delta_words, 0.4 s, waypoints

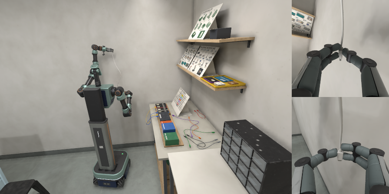R -475 717 2150, -81 10 58, 57 -16 81, 5, tips 0 -13 129, 12 8 130, -12 10 131. L -467 109 2144, 78 29 55, -61 17 78, 3, tips 0 11 145, 12 -8 147, -12 -10 147. Base. Camera 1800, -3 35 93, 100 8 0

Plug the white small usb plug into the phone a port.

R up 56 away 8 tipaway 13 ccw 5 tipright 11 close 5t500511493i500492495m500489494 L left 24 down 66 away 9 tipnear 14 cw 1 tipright 10 close 3t500482491i500515493m500515493 B500500501
